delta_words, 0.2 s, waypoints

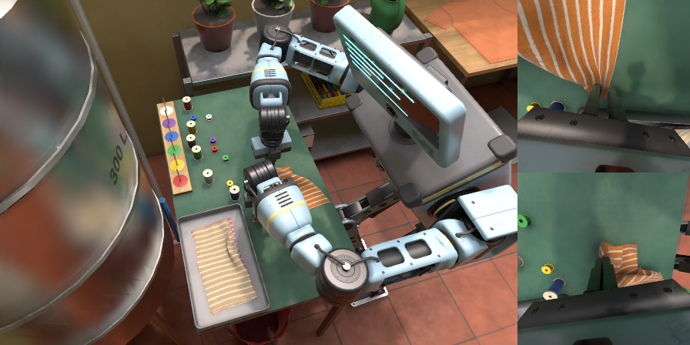R 40 927 669, 0 100 0, 96 -1 29, 2. L 7 960 506, 0 100 1, 14 1 -99, 15. Base. Camera 983, 0 82 57, 100 0 0

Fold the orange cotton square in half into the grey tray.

R left 1 tipleft 1 open 2 L down 1 near 1 tipaway 0 open 7 B500500500
